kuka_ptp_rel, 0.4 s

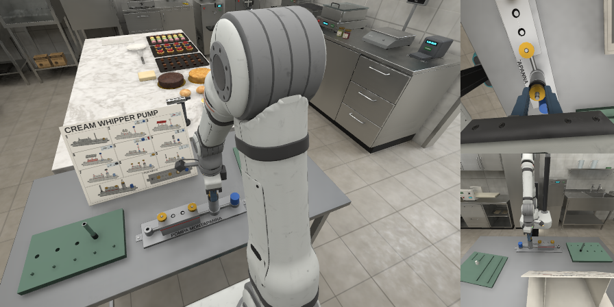R joints -1 15 131 0 34 102, 437 7 113, 0 0 -100, 98 -18 0, 27. Torso joints 578. Base. Camera 0 119 715, 68 -27 -68, -37 -93 0

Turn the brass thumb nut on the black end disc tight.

PTP_REL {A1 -0.01, A2 0.00, A3 -0.01, A4 -0.02, A5 0.01, A6 -0.12}
GRIP(39.1)
